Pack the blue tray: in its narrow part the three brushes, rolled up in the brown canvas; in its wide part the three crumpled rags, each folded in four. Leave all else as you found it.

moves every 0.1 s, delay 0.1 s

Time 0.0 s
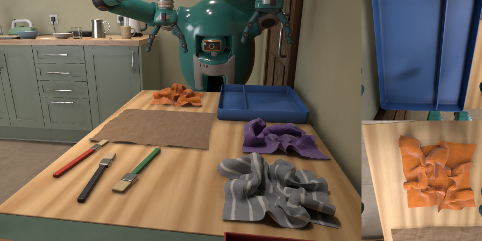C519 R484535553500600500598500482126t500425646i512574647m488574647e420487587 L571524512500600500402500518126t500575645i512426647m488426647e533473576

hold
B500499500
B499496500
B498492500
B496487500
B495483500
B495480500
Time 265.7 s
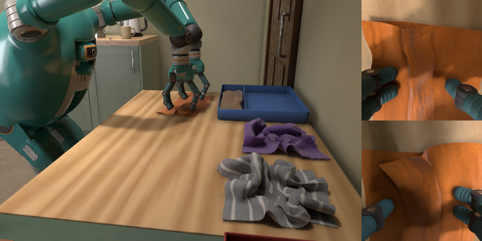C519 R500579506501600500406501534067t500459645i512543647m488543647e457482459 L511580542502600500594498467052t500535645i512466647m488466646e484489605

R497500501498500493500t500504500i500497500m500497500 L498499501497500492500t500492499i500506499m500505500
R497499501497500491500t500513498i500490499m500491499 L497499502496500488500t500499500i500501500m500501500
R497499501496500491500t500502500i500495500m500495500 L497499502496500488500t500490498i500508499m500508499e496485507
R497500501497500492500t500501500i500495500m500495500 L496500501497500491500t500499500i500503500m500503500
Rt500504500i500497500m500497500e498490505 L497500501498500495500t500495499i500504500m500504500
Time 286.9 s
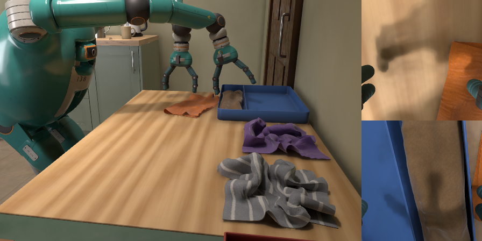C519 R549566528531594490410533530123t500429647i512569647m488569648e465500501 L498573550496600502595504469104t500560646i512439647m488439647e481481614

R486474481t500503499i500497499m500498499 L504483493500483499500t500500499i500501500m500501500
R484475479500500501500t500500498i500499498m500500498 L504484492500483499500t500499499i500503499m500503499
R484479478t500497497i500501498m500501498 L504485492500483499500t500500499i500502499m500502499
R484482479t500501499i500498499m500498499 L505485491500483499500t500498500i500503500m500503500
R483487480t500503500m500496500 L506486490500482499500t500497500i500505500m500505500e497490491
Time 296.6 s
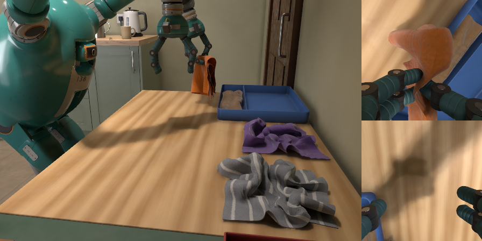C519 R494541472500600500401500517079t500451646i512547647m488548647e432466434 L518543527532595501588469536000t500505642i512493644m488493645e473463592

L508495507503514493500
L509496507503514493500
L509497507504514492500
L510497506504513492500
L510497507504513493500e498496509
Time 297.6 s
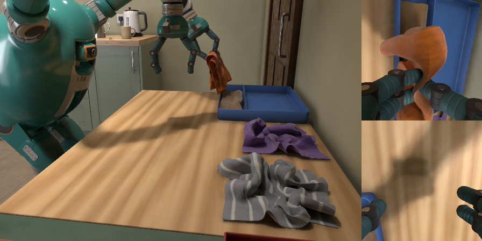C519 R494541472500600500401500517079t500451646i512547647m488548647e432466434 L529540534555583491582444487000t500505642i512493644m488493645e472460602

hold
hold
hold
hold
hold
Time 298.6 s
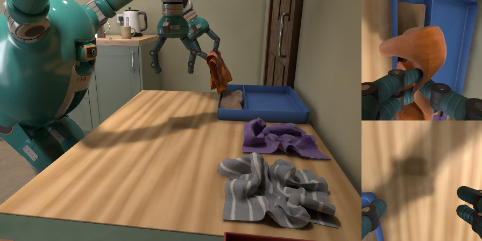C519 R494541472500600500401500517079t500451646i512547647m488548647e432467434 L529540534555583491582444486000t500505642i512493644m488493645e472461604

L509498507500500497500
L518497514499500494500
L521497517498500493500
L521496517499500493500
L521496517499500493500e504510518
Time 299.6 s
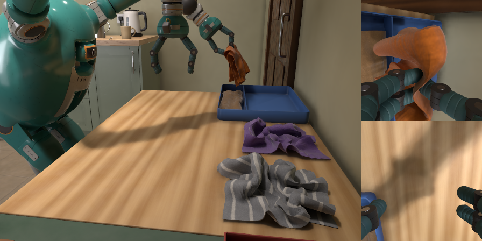C519 R494541472500600500401500517079t500451646i512547647m488548647e432467434 L548536548571570488569428488000t500505642i512493644m488493645e474465615

L521496517499500493500
L521496516499500493500
L521496516499500493500
L519497515499500494500
L512498510499500496500
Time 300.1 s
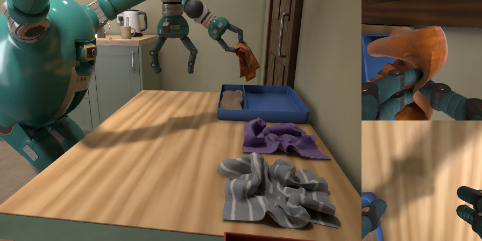C519 R494541472500600500401500517079t500451646i512547647m488548647e432467434 L559534557579560487559420490000t500505642i512493644m488493645e474469621

hold
L500499500
hold
hold
B505497500
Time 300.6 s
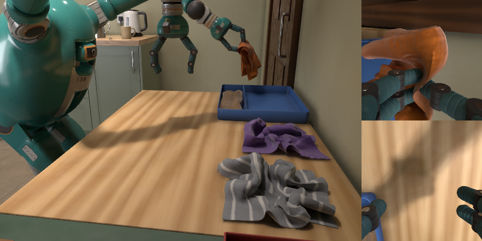C519 R494541472500600500401500517079t500451646i512547647m488548647e432467434 L561534559580558486557419490000t500505642i512493644m488493645e475470623

B517490500
B531481500
Ri500501500 B541475500
B544473500
B540476500
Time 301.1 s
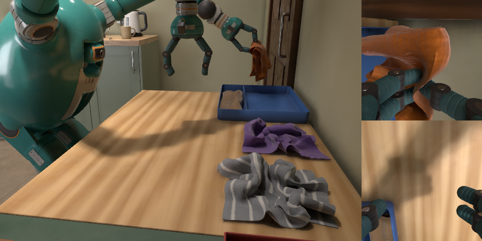C519 R506541461500600500401500517079t500451646i512547647m488548647e442467425 L574534548580558486557419490000t500505642i512493644m488493645e485470615

B531482500
B517490500
hold
hold
hold
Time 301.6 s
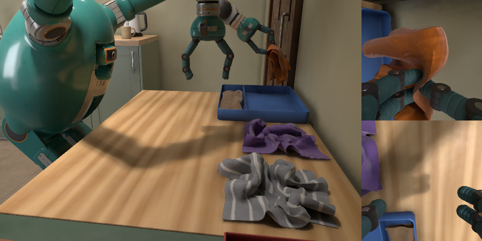C519 R516541453500600500401500517080t500451646i512548647m488548647e454467415 L584534540580558487557419490000t500505642i512493644m488493645e497470604

hold
hold
hold
hold
hold
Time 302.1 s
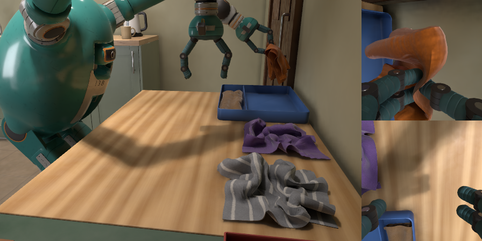C519 R515541453500600500401500517080t500451646i512548647m488548647e453467415 L583534540580558487557419490000t500505642i512493644m488493645e496470605

hold
hold
hold
hold
hold
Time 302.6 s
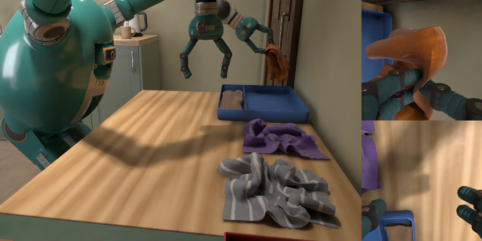C519 R515541453500600500401500517080t500451646i512548647m488548647e453467415 L583534540580558487557419490000t500505642i512493644m488493645e496470604

hold
L509505498
L518509497
L520512496
L518512496
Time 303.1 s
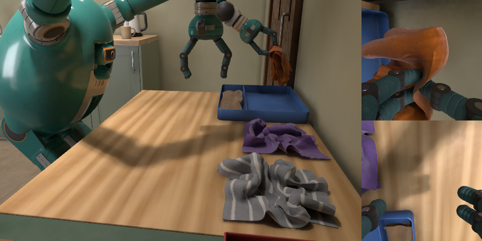C519 R515541453500600500401500517080t500451646i512548647m488548647e453467415 L588536540580558487557419490000t500505642i512493644m488493645e498472602

L516511496
L515511498
L512511498
L509511498
L506511498
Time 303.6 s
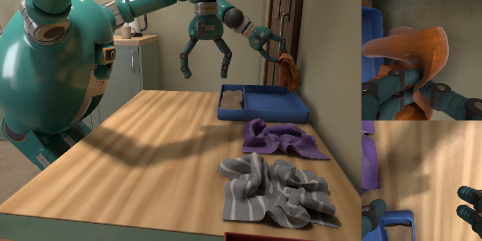C519 R515541453500600500401500517080t500451646i512548647m488548647e453467415 L596542538580558487557419490000t500505642i512493644m488493645e502478597

L504511500
L501512500
L499512500
L497512500
L496512501
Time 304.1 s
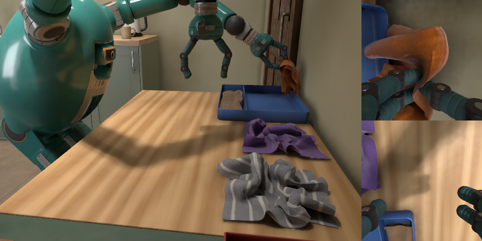C519 R515541453500600500401500517080t500451646i512548647m488548647e453467415 L597549538580558486557419490000t500505642i512493644m488493645e503483595

L496512501
L496510501
L495510501
L494510501
L494509501
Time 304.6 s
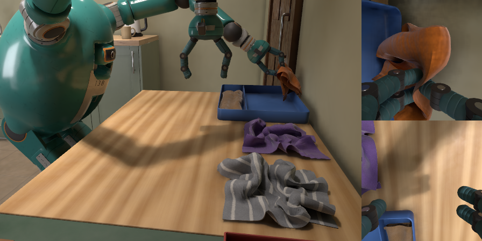C519 R515541453500600500401500517080t500451646i512548647m488548647e453467415 L594555538580558487557419490000t500505642i512493644m488493645e504485596

L494508501500500501500
L492508501
L492507502500500502500
L492507502e499497501
L491507502501501502500e499496501
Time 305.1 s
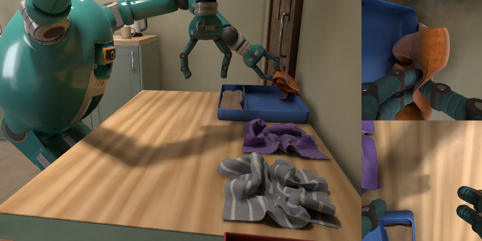C519 R515541453500600500401500517080t500451646i512548647m488548647e453467415 L591559539579560487559420490000t500505642i512493644m488493645e504487598

L490506501501501502500
L490505502500500502500
L493504501
hold
L500500500
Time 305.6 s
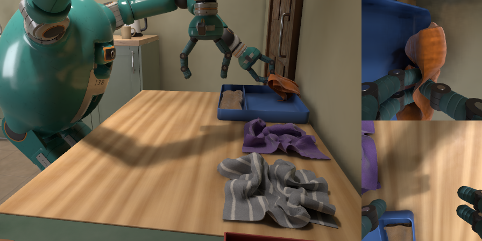C519 R515541453500600500401500517080t500451646i512548647m488548647e454466415 L586562540577562486561422490000t500505642i512493644m488493645e503486599

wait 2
L499498501
L497495501
L495494501
L494494501
L494495501
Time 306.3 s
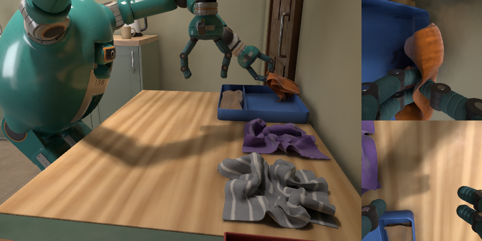C519 R515541453500600500401500517080t500451646i512548647m488548647e454466415 L585560540577562486561422489000t500505642i512493644m488493645e503485600

L494497501
L493499501
L492499501
L492500501
L492501502500500501500
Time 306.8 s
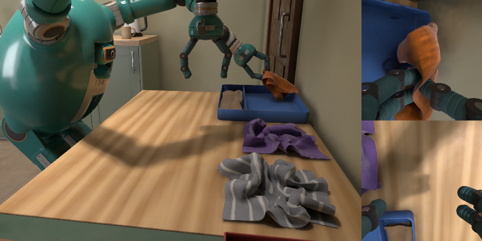C519 R515541453500600500401500517080t500451646i512548647m488548647e454466415 L581558540577562486561422489000t500505642i512493644m488493645e502483602

L490501502
L490501502501500501500
L489501501
L489501502500500501500
L489502502500500502500
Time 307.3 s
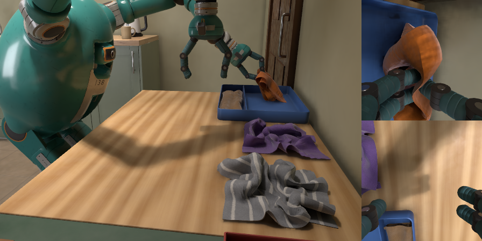C519 R515541453500600500401500517080t500451646i512548647m488548647e454466415 L576559541576563487562422489000t500505642i512493644m488493645e501482605

L488503502
L487504502501500502500
L487505502
L491503502500500501500
hold
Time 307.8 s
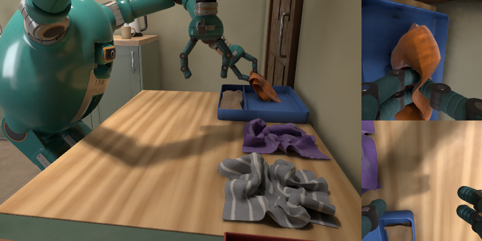C519 R515541453500600500401500517080t500451646i512548647m488548647e454466415 L569561542574565487564424488000t500505642i512493644m488493645e500481607

hold
hold
hold
L501502499500500502500
L502505499501500503500
L502506499501500504500
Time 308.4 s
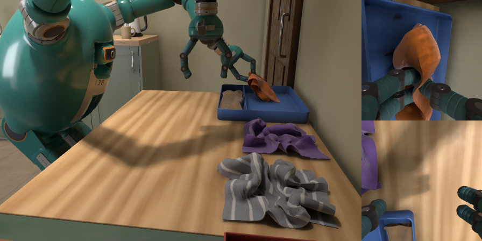C519 R515541453500600500401500517080t500451646i512548647m488548647e454466415 L569561543573567487566425489000t500505642i512493644m488493645e500481607

L503506500501500504500
L503506500501500504500
L503507500501500505500
L502507500501500505500
L503505499501500505500
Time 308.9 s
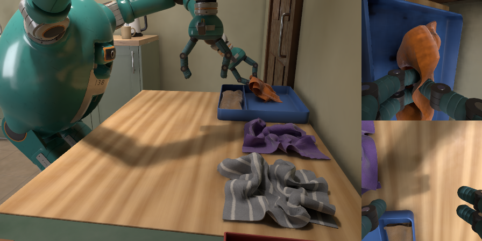C519 R515541453500600500401500517080t500451646i512548647m488548647e454466415 L570565543568572488571431487000t500505642i512493644m488493645e501481605

L503506499501500505500
L503506500501500505500e501498492
L503507500501500505500e501499493
L504505499501500505500e502501492
L505505499501500505500e502501492
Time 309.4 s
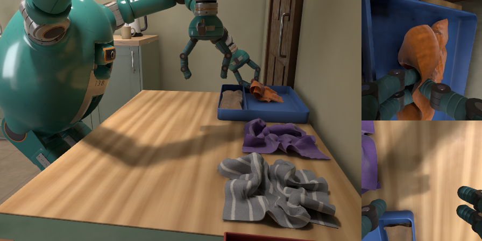C519 R515541453500600500401500517080t500451646i512548647m488548647e454467415 L571569542561579490577438486000t500505642i512493644m488493645e502481601

L504507499501500506500
L504506500501500506500
L504506499501500506500
L505506499501500506500
L505506499501500506500
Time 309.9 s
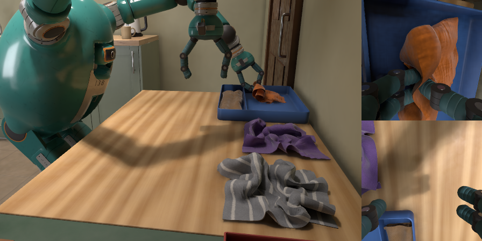C519 R515541453500600500401500517080t500451646i512548647m488548647e453467415 L573572542552585491583447485000t500505642i512493644m488493645e503483597

L503503499500500504500
hold
hold
hold
hold
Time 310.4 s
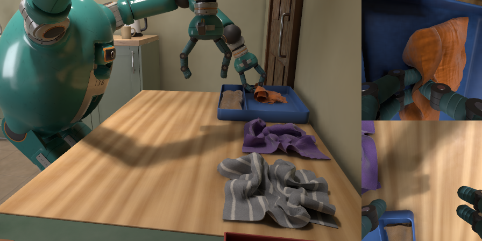C519 R515541453500600500401500517080t500451646i512548647m488548647e453467415 L574573542547588491586452485000t500505642i512493644m488493645e504485596

L501490500500500497500
L502480500499500493500e495484503
L503475500499500492500
L503476500499500492500
L504477499498500492500
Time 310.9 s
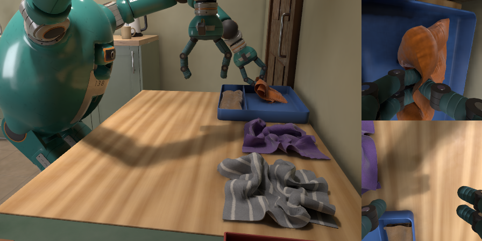C519 R515541453500600500401500517080t500451646i512548647m488548647e453467415 L576565541555583491582444486000t500505642i512493644m488493645e502480597

L505478499498500492500
L506478499499500491500
L506478499499500491500
L507480498498500492500
L508479498498500492500
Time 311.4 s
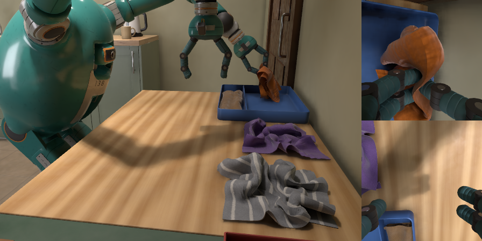C519 R515541453500600500401500517080t500451646i512548647m488548647e453467415 L579553541567573488572432487000t500505642i512493644m488493645e500475600

L509478499499500491500
L510478499499500491500e497494502
L511481498498500491500e498496501
L512483497498500492500
L513488498499500492500
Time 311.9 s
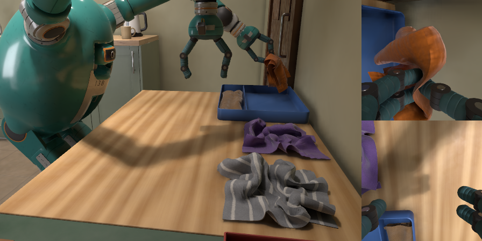C519 R515541453500600500401500517080t500451646i512548647m488548647e453467415 L584542540578561486560421490000t500505642i512493644m488493645e498473602

L513491498499500492500
L513496497499500492500
L514499497499500492500
L515501498499500493500t500477485
L516501498498500493500
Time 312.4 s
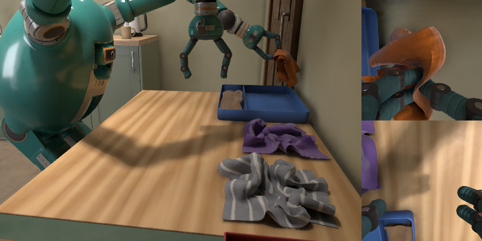C519 R515541453500600500401500517080t500451646i512548647m488548647e453467415 L592539539586549485548413491000t500505642i512493644m488493645e500476601

L517501497498500493500
L517501496499500493500
L518500496499500493500
L517500497499500494500
L511501499
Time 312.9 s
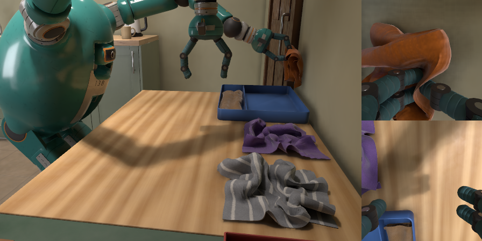C519 R515541453500600500401500517080t500451646i512548647m488548647e453467415 L601539537591538484537407494000t500505642i512493644m488493645e503484597

hold
hold
hold
hold
hold
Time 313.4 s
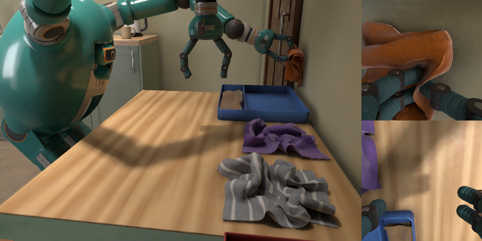C519 R515541453500600500401500517080t500451646i512548647m488548647e453467415 L603539537592536484536407494000t500505642i512493644m488493645e504486596

hold
hold
hold
hold
hold
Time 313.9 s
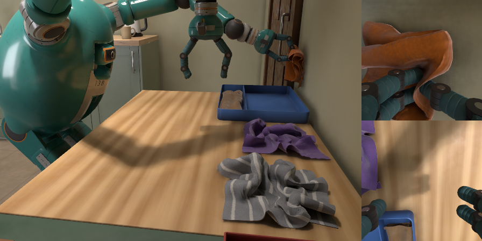C519 R515541453500600500401500517080t500451646i512548647m488548647e453467415 L603539537592536484536407494000t500505642i512493644m488493645e504486596

L494498503498498505500
L488496507496496510500
L486494509495495513500
L486496510495494514500
L487497510495494514500
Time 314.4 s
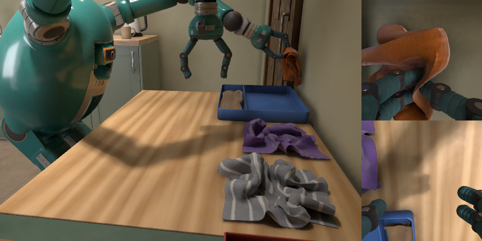C519 R515541453500600500401500517080t500451646i512548647m488548647e453467415 L598537540586549487549413502000t500505642i512493644m488493645e502481598

L488497510495495513500
L489497509495495513500e494486503
L489497510495494514500
L491498510495494514500
L492499510495495514500
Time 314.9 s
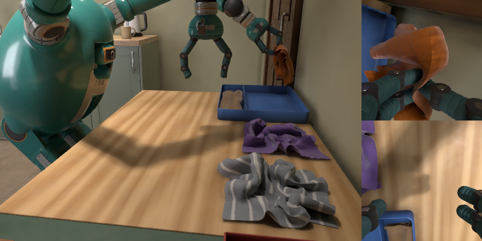C519 R515541453500600500401500517080t500451646i512548647m488548647e453466415 L592536545573567490568428516000t500505642i512493644m488493645e499473601

L494499510495495513500
L495499510495494513500
L496500510495490511500
L497500510495485508500
L498500509495483507500
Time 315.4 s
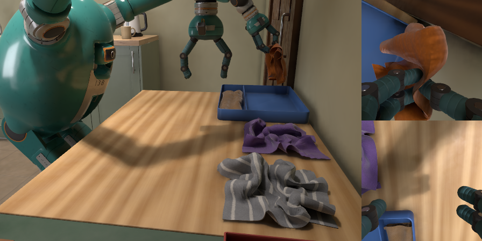C519 R515541453500600500401500517080t500451646i512548647m488548647e453466415 L589536551558581492578447532000t500505642i512493644m488493645e498474603

L498500510495483506500
L498501511495484506500
L498502511495483507500e501499492
L499502511495483507500
L499501511495484507500
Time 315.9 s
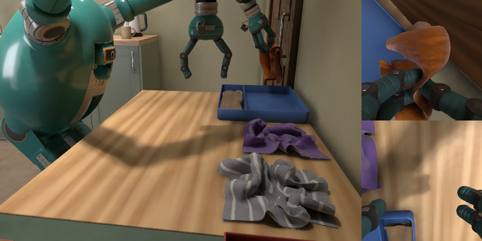C519 R515541453500600500401500517080t500451646i512548647m488548647e454467415 L587537556549587501569461560000t500505642i512493644m488493645e499474600

L500502512495484507500
L500503512495483507500
L500503512495483507500
L501504513495484507500
L501504514495484507500
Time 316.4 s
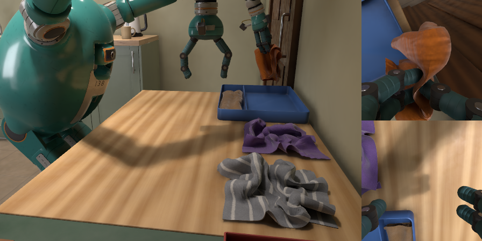C519 R515541453500600500401500517080t500451646i512548647m488548647e453467415 L587538563536593505551476582000t500505642i512493644m488493645e501477597

L501505514495484507500
L502504514495484507500
L502505514495484508500
L503505514495484508500
L503505513495485507500
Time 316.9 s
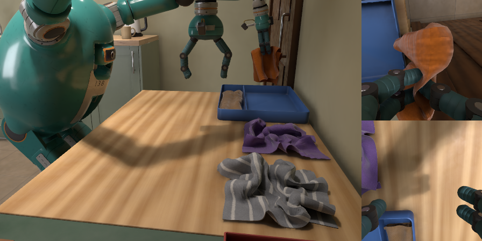C519 R515541453500600500401500517080t500451646i512548647m488548647e453467415 L588541571521598504527490596000t500505642i512493644m488493645e504483592

L501504508497491504500
L500501503499497501500
hold
hold
L501500500
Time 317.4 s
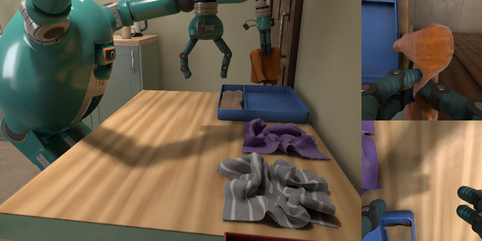C519 R515541453500600500401500517080t500451646i512548647m488548647e453467415 L588542574516599503516495598000t500505642i512493644m488493645e506489586

hold
hold
hold
hold
hold
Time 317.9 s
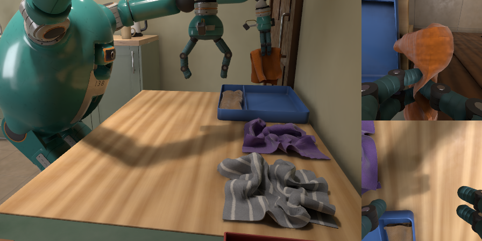C519 R515541453500600500401500517080t500451646i512548647m488548647e453467415 L588542574516599503517495598000t500505642i512493644m488493645e506489586

L499495498498500498500
L498490496497500497500
L497488496497500496500e494481519
L497489495497500496500e494482516
L497488495497500496500
